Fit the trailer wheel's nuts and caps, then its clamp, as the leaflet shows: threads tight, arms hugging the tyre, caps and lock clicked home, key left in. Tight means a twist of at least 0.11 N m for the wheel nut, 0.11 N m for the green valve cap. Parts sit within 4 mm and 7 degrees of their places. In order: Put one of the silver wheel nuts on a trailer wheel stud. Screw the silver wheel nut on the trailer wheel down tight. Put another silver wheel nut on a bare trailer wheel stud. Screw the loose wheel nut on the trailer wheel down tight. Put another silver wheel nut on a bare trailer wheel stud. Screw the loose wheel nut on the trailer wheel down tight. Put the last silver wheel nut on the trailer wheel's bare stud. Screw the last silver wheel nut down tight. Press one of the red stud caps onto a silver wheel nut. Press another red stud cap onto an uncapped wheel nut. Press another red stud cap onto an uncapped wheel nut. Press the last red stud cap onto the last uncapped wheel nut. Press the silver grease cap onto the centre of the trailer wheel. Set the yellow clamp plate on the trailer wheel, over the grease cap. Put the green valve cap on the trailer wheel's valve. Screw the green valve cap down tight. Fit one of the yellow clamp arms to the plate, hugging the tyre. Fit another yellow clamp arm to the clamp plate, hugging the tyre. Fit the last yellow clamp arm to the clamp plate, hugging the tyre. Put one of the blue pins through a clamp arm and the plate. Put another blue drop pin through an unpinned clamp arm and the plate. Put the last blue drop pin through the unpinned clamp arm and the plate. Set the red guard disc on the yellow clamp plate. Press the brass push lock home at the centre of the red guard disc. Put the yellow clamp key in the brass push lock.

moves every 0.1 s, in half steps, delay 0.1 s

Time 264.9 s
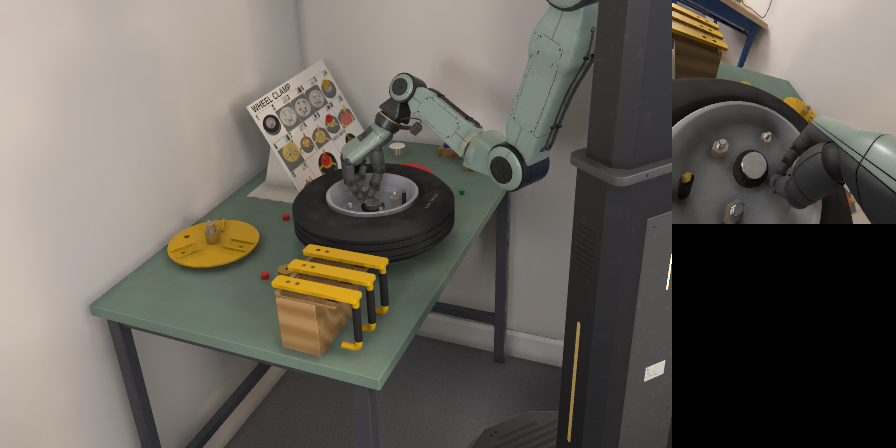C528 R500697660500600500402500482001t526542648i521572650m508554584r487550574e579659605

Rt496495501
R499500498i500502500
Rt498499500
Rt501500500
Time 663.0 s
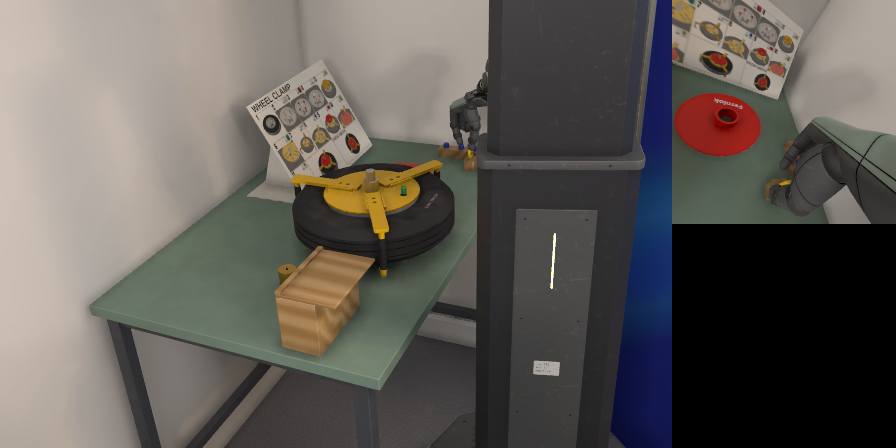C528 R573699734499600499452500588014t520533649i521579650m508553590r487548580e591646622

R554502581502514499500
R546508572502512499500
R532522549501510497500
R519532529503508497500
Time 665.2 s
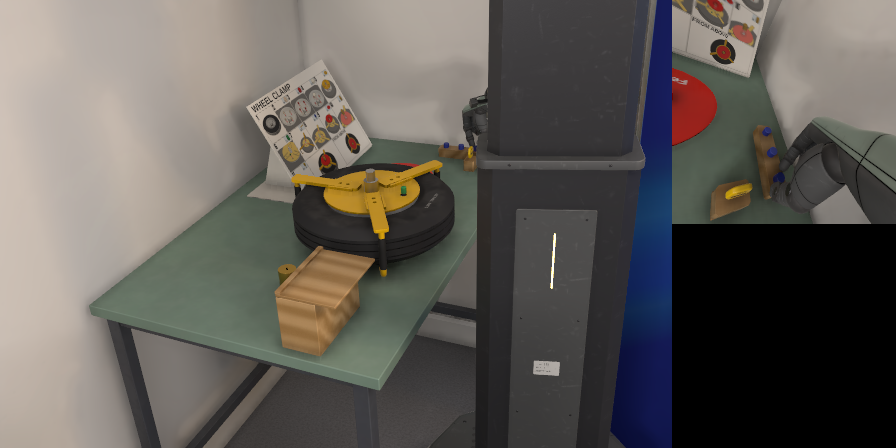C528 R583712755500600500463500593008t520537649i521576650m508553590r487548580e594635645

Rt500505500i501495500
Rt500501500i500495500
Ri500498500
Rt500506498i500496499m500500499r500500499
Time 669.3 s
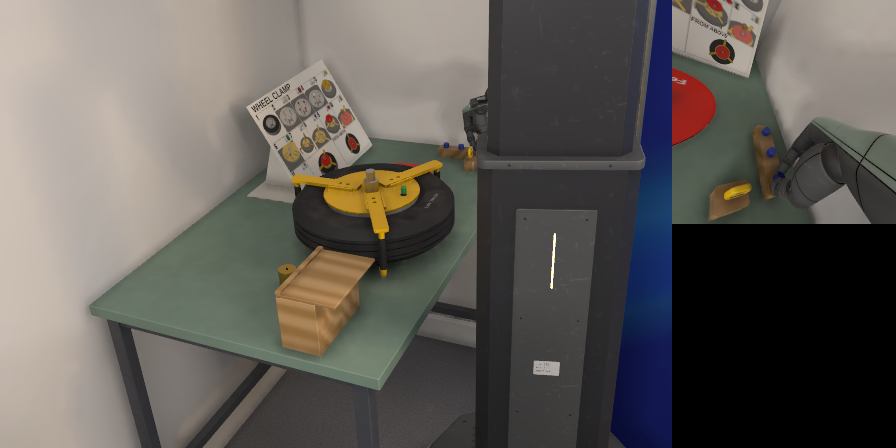C528 R583712755500600500463500593000t520542649i521571650m508552582r487549573e594634646

hold
Rm500500497r500501497
hold
Rm500501498r500501498
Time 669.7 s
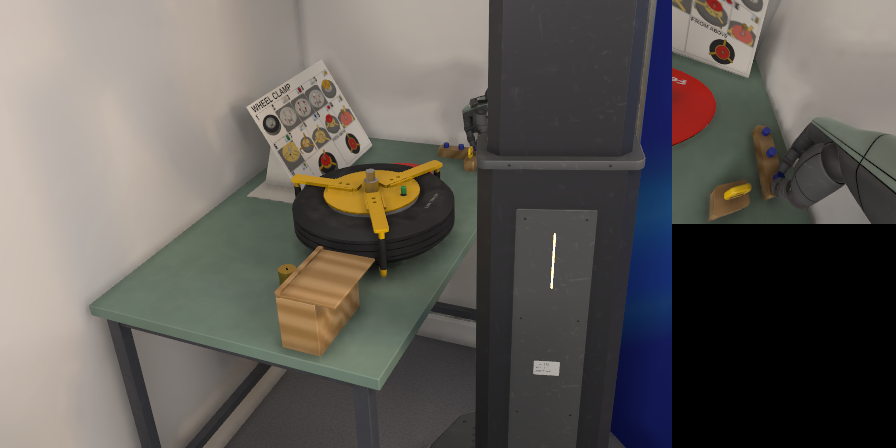C528 R583712755500600500463500593001t520542649i521571650m508552578r487550570e594634646

R499502498
R499498498m500501498r500501499
R499492498
R500488500
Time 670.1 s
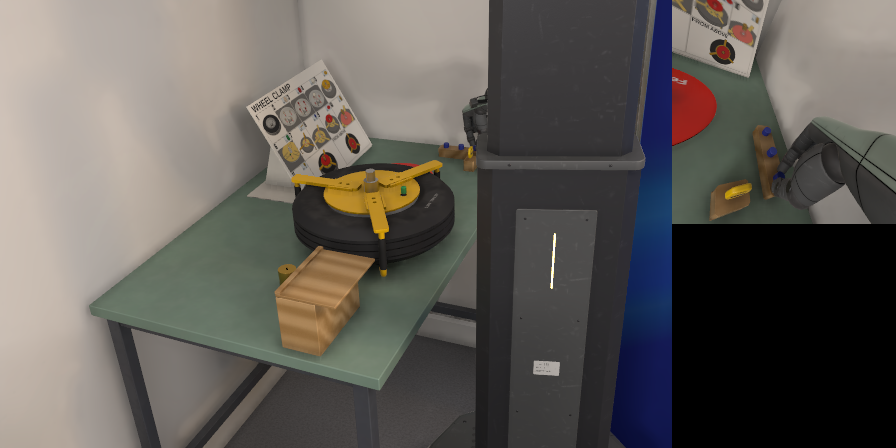C528 R583712755500600500463500593001t519542648i521571650m508554576r487551568e594635645

R500484500
R500482500
R500478500
R500474500
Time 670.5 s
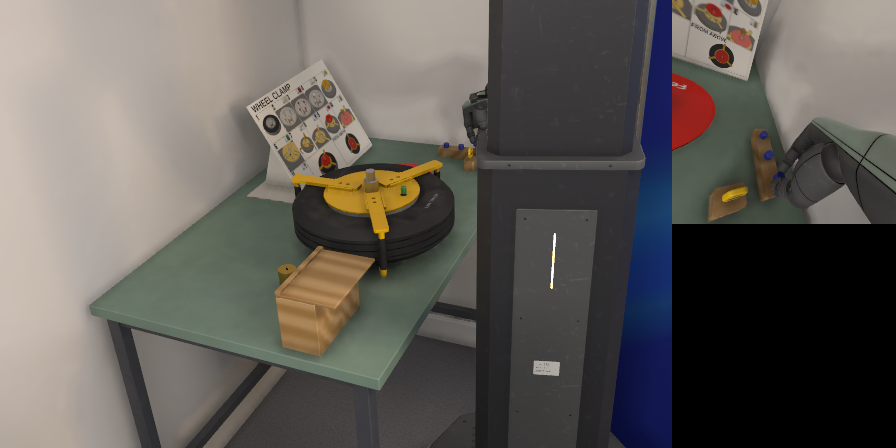C528 R583707755500600500463500593001t519542648i521571650m508554575r487551568e594635644

R500470500
R500464500
R498450496498496501500
R493436490498492501500
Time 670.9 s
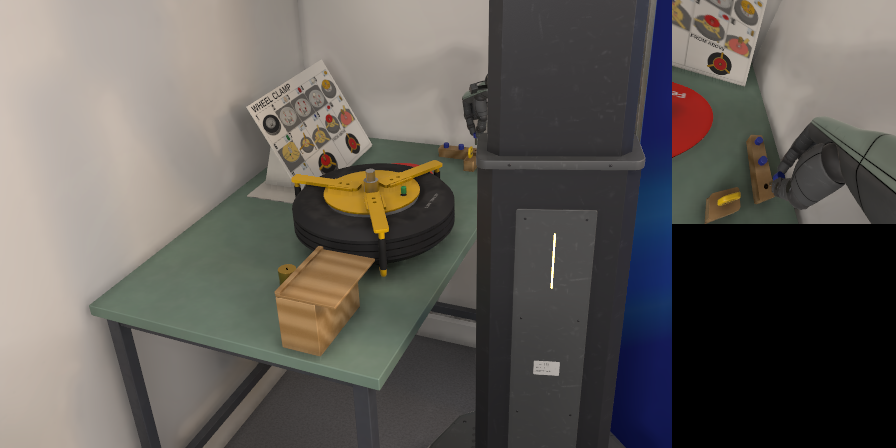C528 R582699755500600500462500592001t519542648i521571650m508554575r487551568e594636643

R485422474500488500500
R473416457500488500500
R465422443498488501500
R458432431498486501500
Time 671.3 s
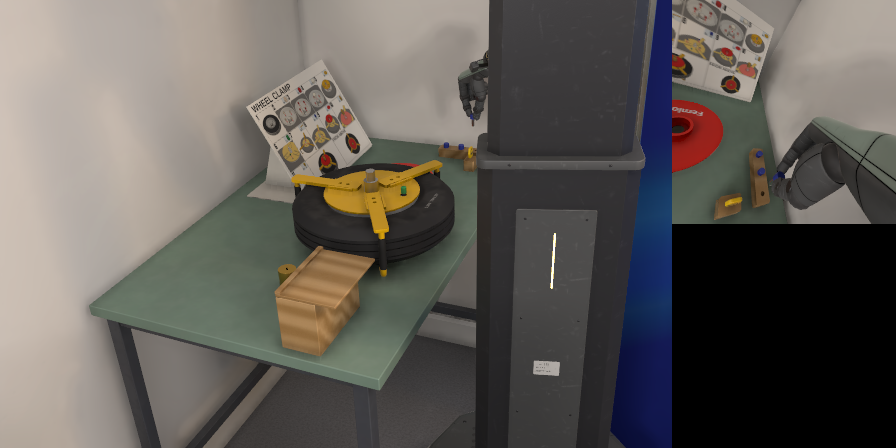C528 R577681746500600501454499589001t519542648i521571650m508554575r487551568e592640637

R452446423498486501500
R449458417498486501500
R445472412497486499500t503512497
R444482409496486500500
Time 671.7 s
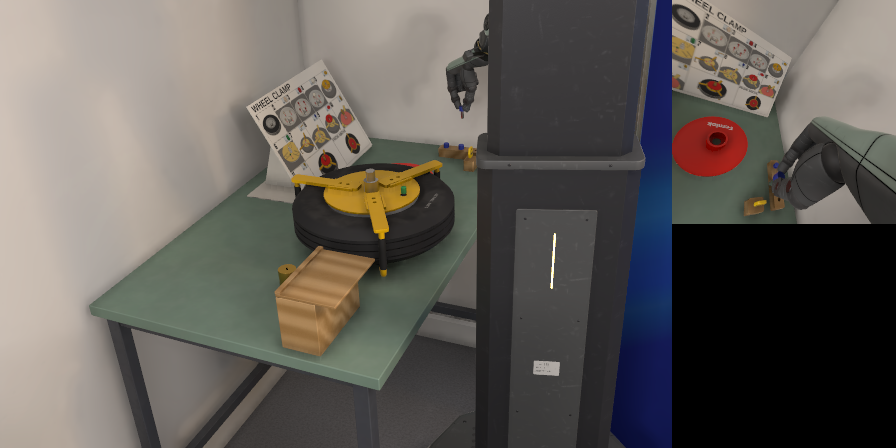C528 R568672731500600501446499584001t519542648i521571650m508554575r487551568e590644628

R443492407496486502500
R443498407498486501500
R443502407498486501500
R443502407496486502500
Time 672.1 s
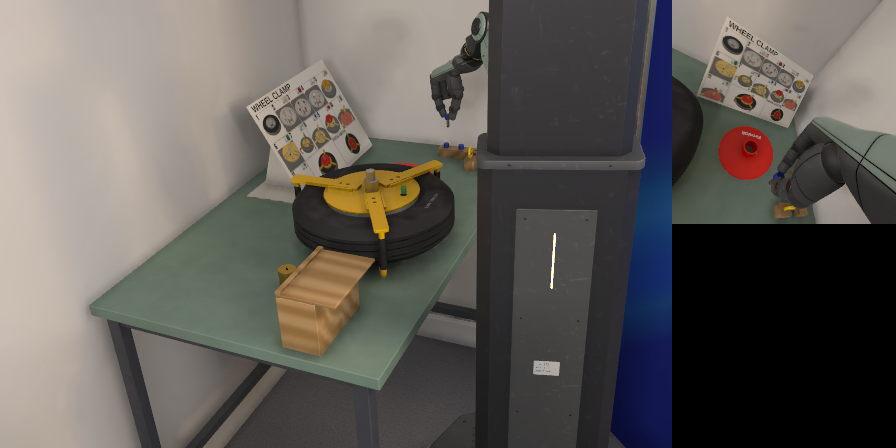C528 R554670708501600501437500578001t520542649i521571650m508554575r487551568e588649610

R443502407496486502500
R443500407498486501500
R443500407498486501500
R443502407498486501500
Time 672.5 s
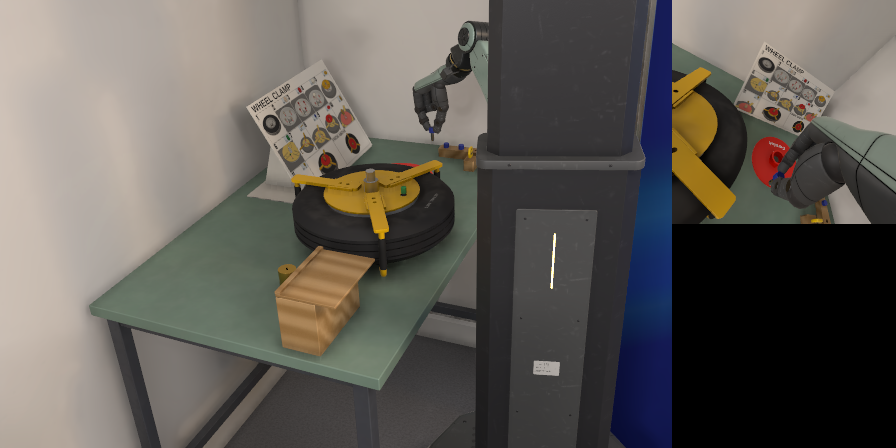C528 R544670690501600501431500572001t520542649i521571650m508554575r487551568e588650599

R443502407498486501500
R443500407499486503500
R443500407499486503500
R445502406498486501500
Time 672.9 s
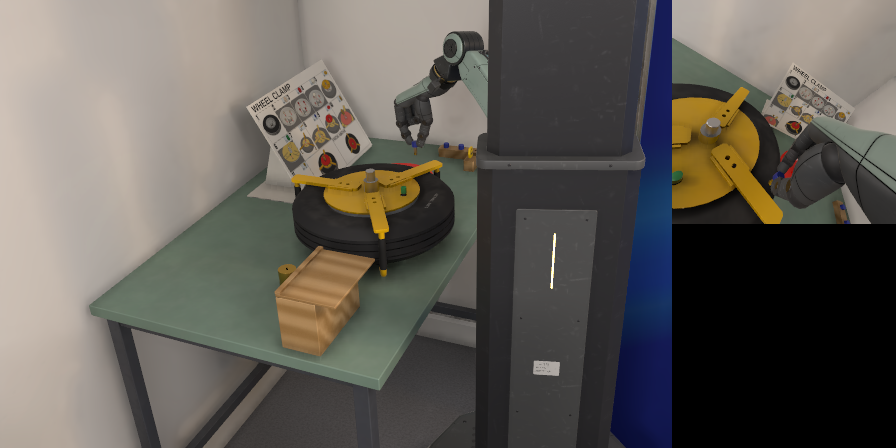C528 R530670667501600501423500564001t520542649i521571650m508554575r487551568e594650584

R445502406498486501500
R444500409499486503500
R444500411499486503500
R446502410498486501500
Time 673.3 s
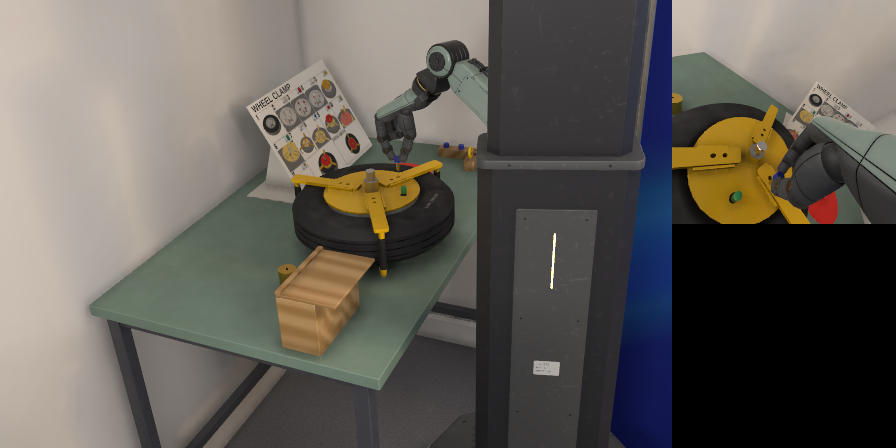C528 R519670649501600501418500557001t520542649i521571650m508554575r487551568e600650580

R449504415498488501500
R453508425496488502500
R466522445496490502500
R480536469498494501500
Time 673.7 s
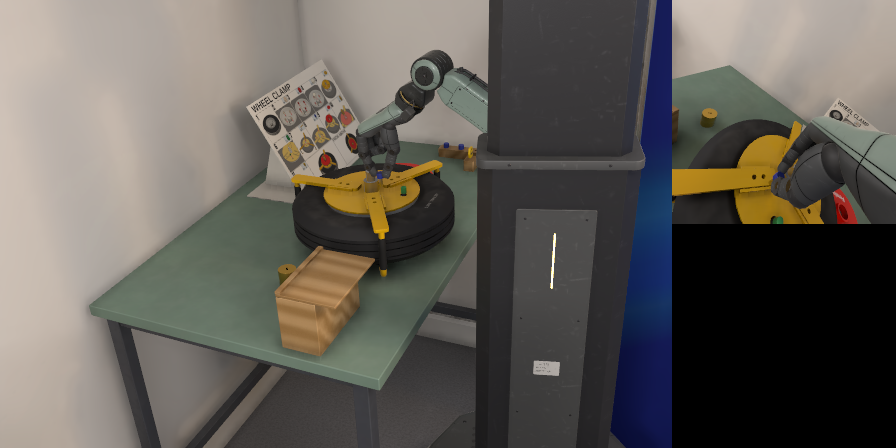C528 R508673631501600501413501548001t520542649i521571650m508554575r487551568e605649582

R492528486499496503500
R498510496
hold
hold
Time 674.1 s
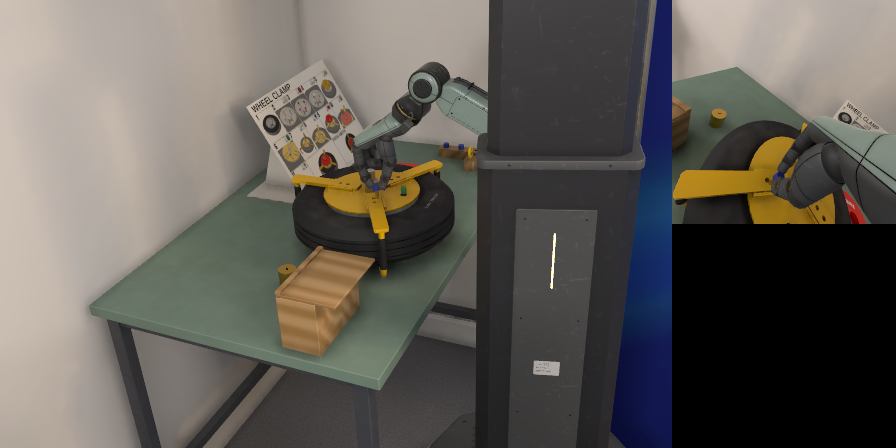C528 R507676629500600500412500547001t520542649i521571650m508554575r487551568e607649581

R497502499501500502500
R494504496506500504500
R493504494509500505500
R496504495506500504500
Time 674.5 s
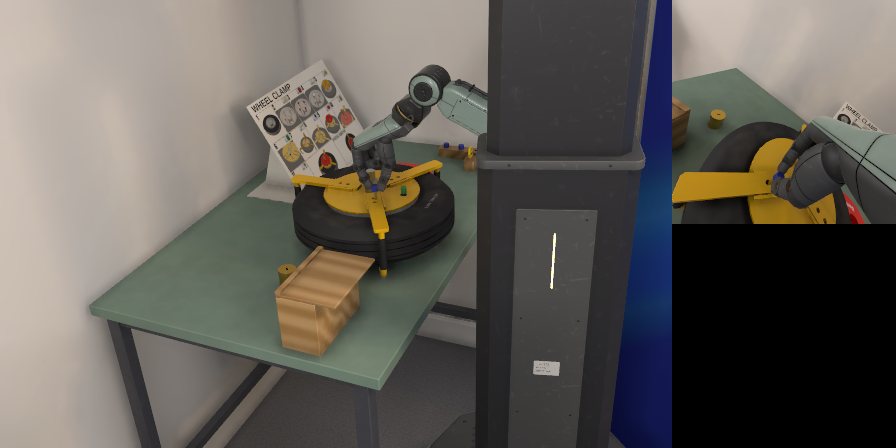C528 R506677629498600503412497547001t520542649i521571650m508554575r487551568e608649581

R497506497t501512496
R497506499
R500506500
R500506500
